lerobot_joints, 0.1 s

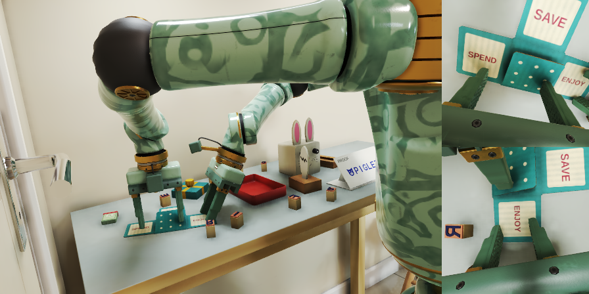R joints 96 3 -108 92 76 -62 68, 493 120 16, 30 36 -88, 77 -63 1, 38. L joints 107 32 -117 85 120 -79 26, 564 200 25, -2 0 -100, -72 -69 2, 74. Torso joints 237. Base. Camera 82 654 313, 55 -81 -21, -84 -54 -9
{"right_j1.pos": 96.1, "right_j2.pos": 2.7, "right_j3.pos": -107.8, "right_j4.pos": 91.8, "right_j5.pos": 76.2, "right_j6.pos": -61.6, "right_j7.pos": 67.9, "right_grip.pos": 34, "left_j1.pos": 107.5, "left_j2.pos": 32.1, "left_j3.pos": -117.2, "left_j4.pos": 84.6, "left_j5.pos": 120.5, "left_j6.pos": -78.8, "left_j7.pos": 25.9, "left_grip.pos": 68, "t1.pos": 236.8, "forward.pos": 0.0, "left.pos": 0.0, "turn_left.pos": 0.0}

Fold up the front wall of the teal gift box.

{"right_j1.pos": 95.7, "right_j2.pos": 2.4, "right_j3.pos": -108.0, "right_j4.pos": 91.3, "right_j5.pos": 76.0, "right_j6.pos": -61.5, "right_j7.pos": 67.7, "right_grip.pos": 35, "left_j1.pos": 107.5, "left_j2.pos": 32.1, "left_j3.pos": -117.2, "left_j4.pos": 84.7, "left_j5.pos": 120.3, "left_j6.pos": -78.6, "left_j7.pos": 25.9, "left_grip.pos": 68, "t1.pos": 236.5, "forward.pos": 0.0, "left.pos": 0.2, "turn_left.pos": 0.0}
